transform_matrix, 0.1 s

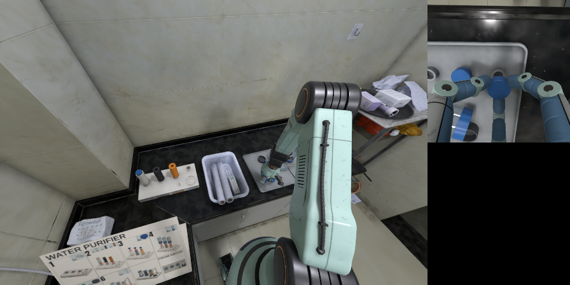R 356 -215 58, 0 0 -100, 49 87 0, 25, tips 0 -20 146, 18 11 146, -18 11 145. Base. Head -16 48. Camera 47 188 827, 65 -18 -74, -27 -96 0
matrix: -0.871 0.491 -0.003 0.356 0.491 0.871 0.003 -0.215 0.004 0.001 -1.000 0.058; gripper: 0.025; thumb: 0.000 -0.020 0.146; index: 0.018 0.011 0.146; middle: -0.018 0.011 0.145
base: 0.000 0.000 0.000
head: -0.274 0.832

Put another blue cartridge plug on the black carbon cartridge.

matrix: -0.871 0.492 -0.004 0.358 0.492 0.871 0.003 -0.211 0.005 0.001 -1.000 0.111; gripper: 0.011; thumb: 0.000 0.001 0.135; index: -0.008 -0.004 0.129; middle: 0.007 -0.004 0.129
